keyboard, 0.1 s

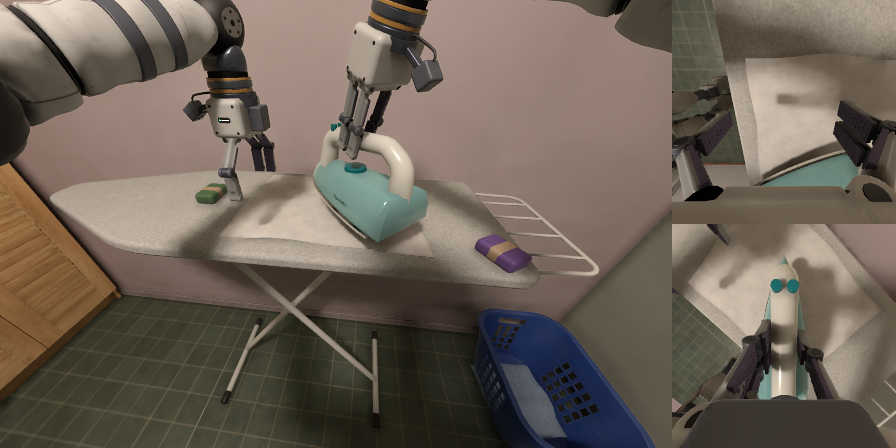R 38 103 391, -20 94 27, 80 0 60, 28. L -159 185 398, 0 100 0, 11 0 99, 120. Camera 1154, 0 58 82, 100 0 0

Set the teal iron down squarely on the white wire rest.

R> d12 e2 x27
